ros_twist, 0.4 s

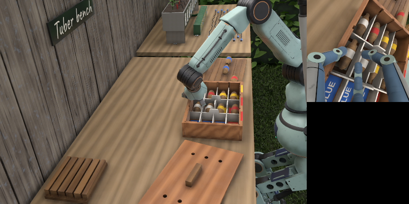R 363 185 92, 8 -66 -74, -98 -20 8, 32, tips 0 -34 147, 15 9 147, -18 11 147. Base. Camera -30 1434 846, 38 -77 -50, -91 -40 -9

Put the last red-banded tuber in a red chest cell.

twist: {linear: {x: -0.006, y: -0.028, z: 0.020}, angular: {x: -0.02, y: 0.00, z: -0.07}}
gripper: {position: 0.032}
thumb: {thumb_x: 0.000, thumb_y: 0.000, thumb_z: 0.000}
index: {index_x: 0.000, index_y: 0.000, index_z: 0.000}
middle: {middle_x: 0.000, middle_y: 0.000, middle_z: 0.000}
cmd_vel: {linear: {x: 0.000, y: 0.000}, angular: {z: 0.000}}
